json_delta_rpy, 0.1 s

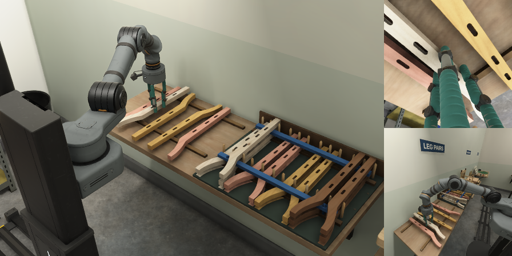R 623 291 50, -1 0 -100, 0 -100 0, 44. Base. Camera -530 -1069 1159, 58 58 -57, 68 -73 -5

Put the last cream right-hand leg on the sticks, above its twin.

{"arm": {"position": {"x": 0.5, "y": -8.8, "z": 23.0}, "grip": 0.25}}
